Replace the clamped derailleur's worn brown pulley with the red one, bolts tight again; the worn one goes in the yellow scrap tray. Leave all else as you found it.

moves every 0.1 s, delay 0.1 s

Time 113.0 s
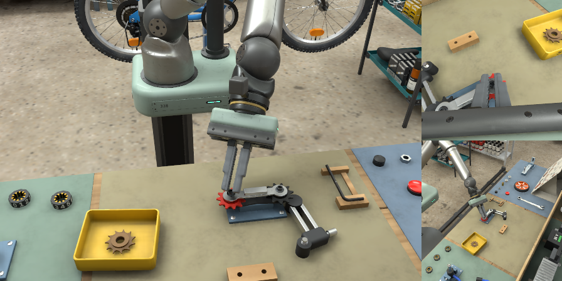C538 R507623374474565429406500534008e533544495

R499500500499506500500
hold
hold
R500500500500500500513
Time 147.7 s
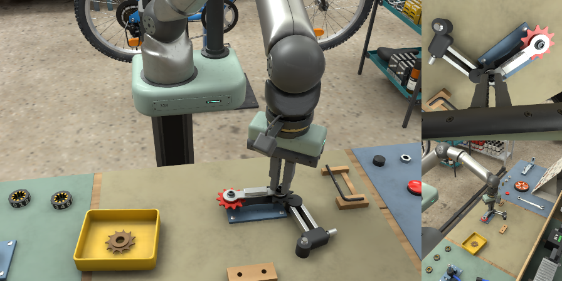C538 R528626378500600500420500560009e518548466

R500500500500558501500e514510504
R500500500500558500500
R500500500500558500500e514511503
R500500500500557500500
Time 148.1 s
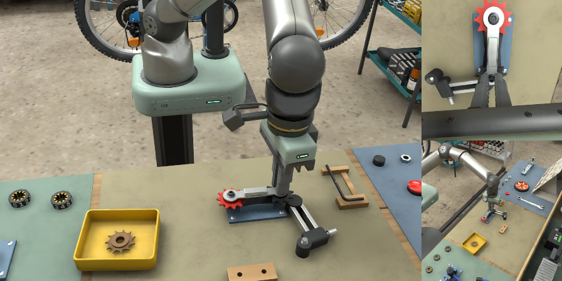C538 R528626378500600500496500600009e523552467

R500500500500558500500e513512502
R500500500500558500500
R500500500500558500500
R500500500500558500500e512512501
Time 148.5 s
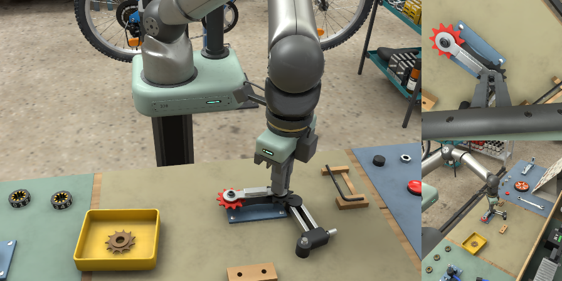C538 R528626378500600500575500566009e528556468

R500500500500558500500
R500500500500558500500e511513500
R500500500500558500500
R500500500500558500500e509513500
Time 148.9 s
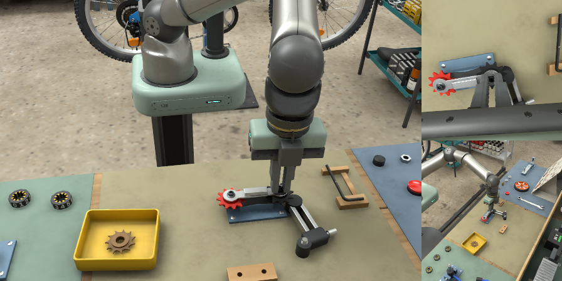C538 R528626378500600500598500483009e533562468

R500500500500558500500
R500500500500558500500e508513500
R500500500500558500500
R500500500500558500500e507513499
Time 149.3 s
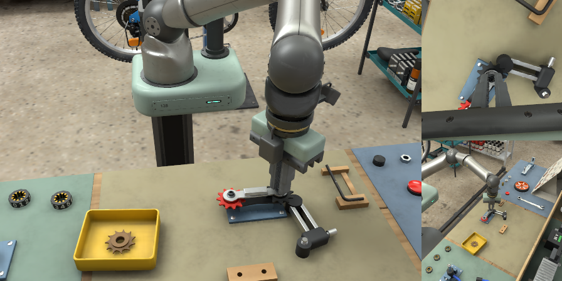C538 R528626378500600500548500412009e537567468

R500500500500558500500
R500500500500558500500
R500500500500558500500e505511499
R500500500500558500500
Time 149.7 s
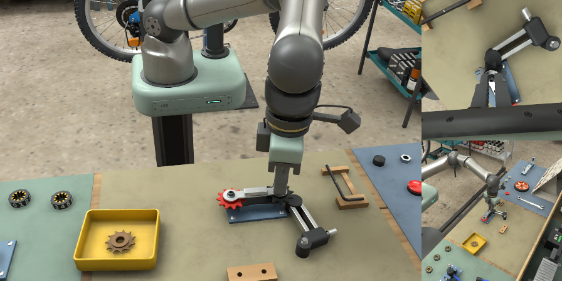C538 R528626378500600500462500407009e539572468

R500500500500558500500e505512499
R500500500500558500500
R500500500500554500500
R500500500500533500500e502507499
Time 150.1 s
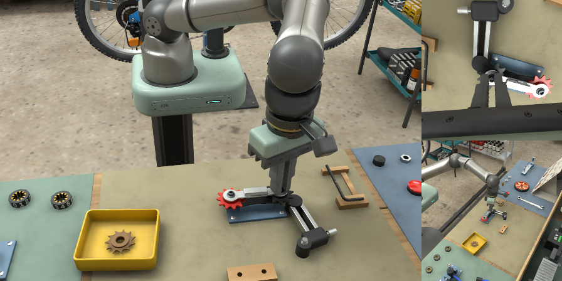C538 R528626378500600500405500470008e541576467

R500500500500512500500
hold
hold
R500500500500500500510
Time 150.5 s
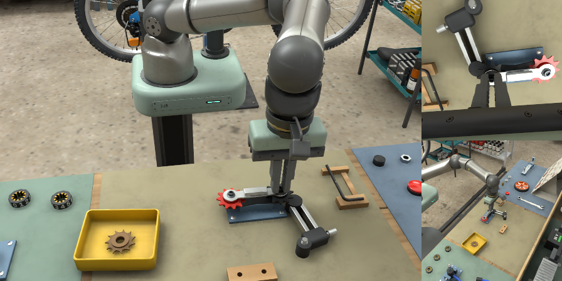C538 R528626378500600500401500490008e541578467

R500500500500500500508
hold
hold
hold
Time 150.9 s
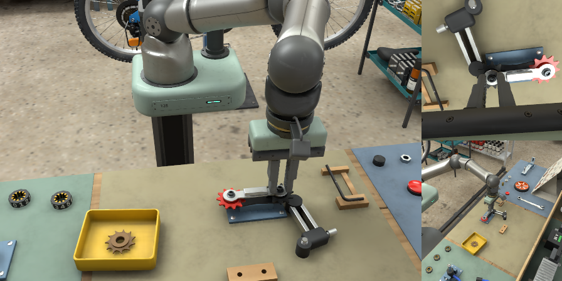C538 R528626378500600500401500490016e541578467

hold
R500496500
R501493500
R504493501501500498500
R508496502501499494524
R515496504501499489500
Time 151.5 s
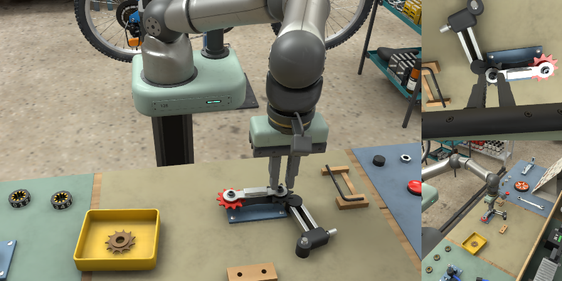C538 R529624378503600501401503489016e540575467

R521495506502499485500
R527496507503499481500
R529497508503499479500e495488502
R528497507502499481500e497491502
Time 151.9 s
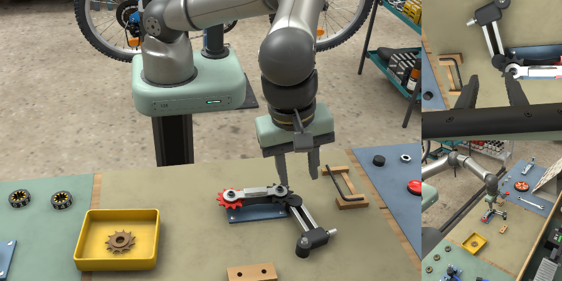C538 R539622381527596504405527488040e538569468

R524498506502499483500e496492502
R517499504501499487500
R510500503501500492500
R505500502
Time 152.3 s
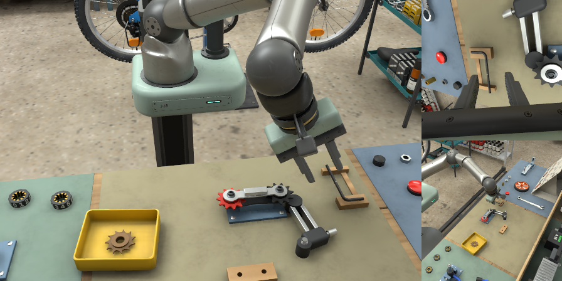C538 R549622383548588507413548488040e536566469

R501501500500500499500
hold
hold
hold
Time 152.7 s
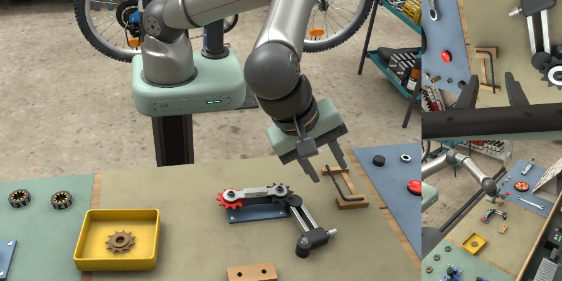C538 R549622384550587507414550488040e536566469

R502504503500500500473
R504509506
R507514510
R509517511
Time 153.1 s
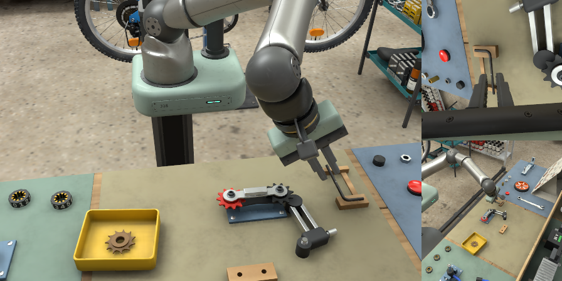C538 R551625386550586507414550488013e538567471

R509516509
R507513506e508507505
R505510503
R505509501
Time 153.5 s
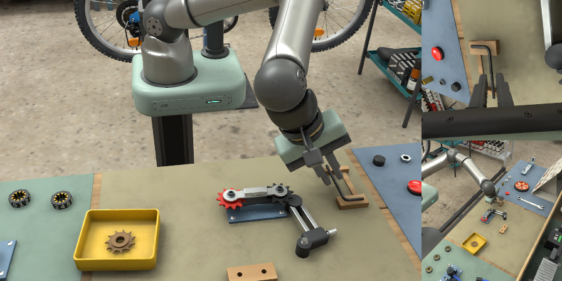C538 R554631389550587507414550488013e541569473

R504507500
R503504500
R501502500
hold
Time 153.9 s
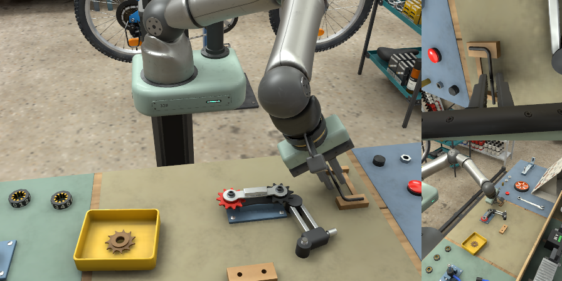C538 R556634389550587507414550488013e542570473

R500500500500500500487
hold
hold
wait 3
R500497500
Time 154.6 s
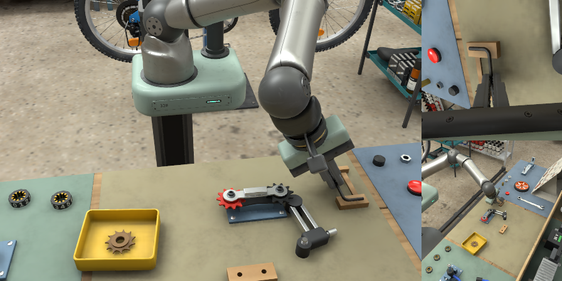C538 R556634389550587507414550488004e542570473

R500494500
R500491500
R499490500
R498492499497496499500
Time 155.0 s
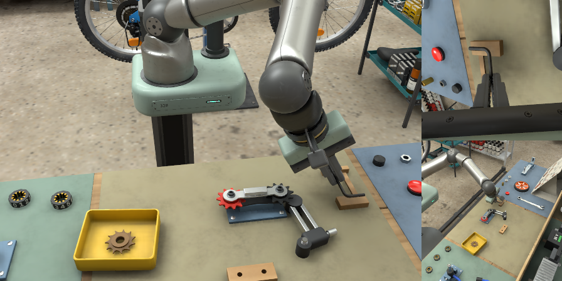C538 R556630389550587507414550488004e541568474

R497495497494490497500e497499497
R495495494490482495500e495501492
R492493492485475493500e492498489
R489491491480469491500e489496487
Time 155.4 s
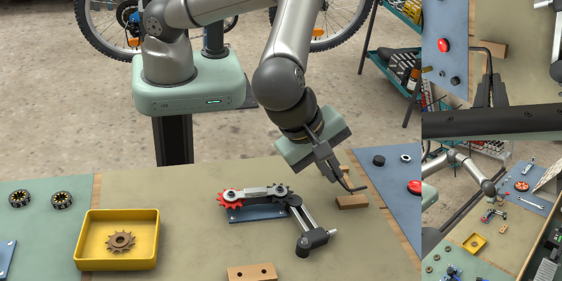C538 R553627387554584507425552459004e539568471

R488490489477465490500e486496485
R488490488475464489500e485497484
R488491489474464489500e486498484
R488491489472465489500e480490484
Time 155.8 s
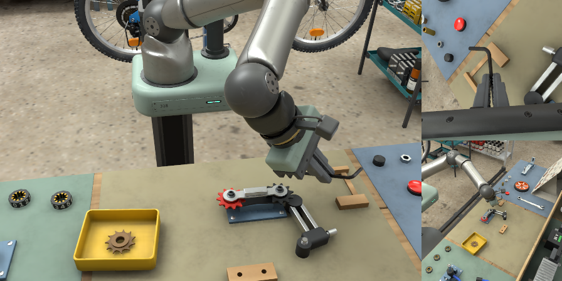C538 R548623382563577509469535412004e533566464

R488492489471466488500
R487491489470467488500
R488493488470467489500e478494484
R488493489469468489500e477494484
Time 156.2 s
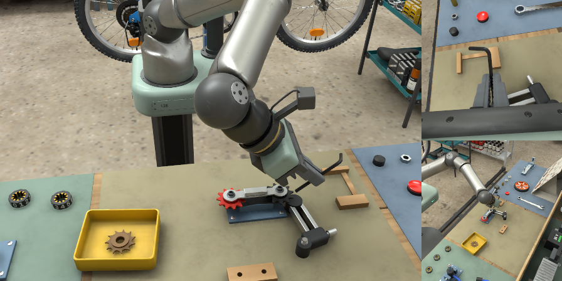C538 R543620377571569510521492403004e523563457

R487494489467470488500e477494485
R488495489466471488500e477495486
R487494488466471488500
R488496489466472488500e476499485
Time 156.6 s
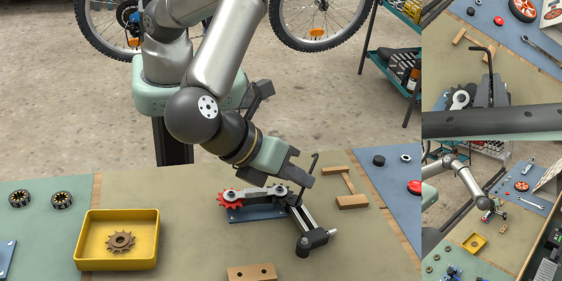C538 R537617372579561511553442438004e513561451

R488497489465474487500
R488497490468478489500
R491499492473482491500
R494499495480487493500e484499493
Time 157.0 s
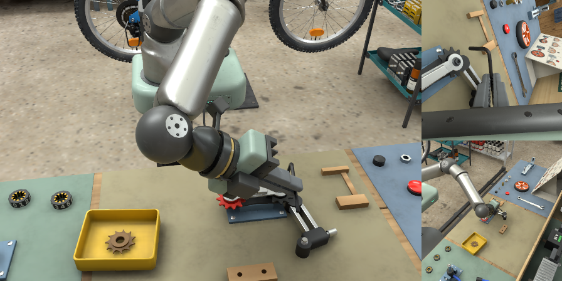C538 R532616367584552512553416492004e505562445

R496499496487492495500
R498499498494496498500
R500500499498499500500
hold
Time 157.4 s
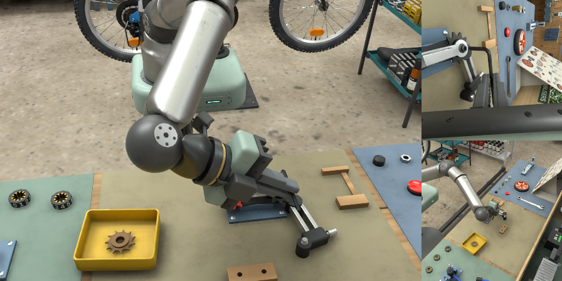C538 R531616366586550512550413507004e501562444

hold
hold
R500502500
R499504500500501500500
R499506500
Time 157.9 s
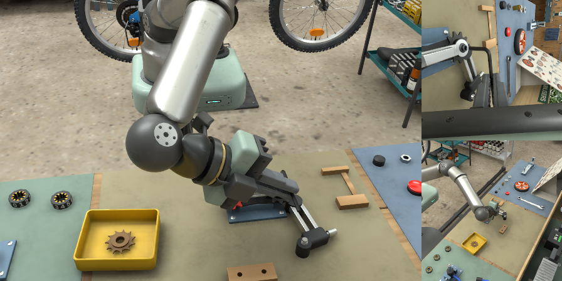C538 R531616366586550512550413507004e501562444

R500506500500501499500
R500506500
R500504500
R500502500
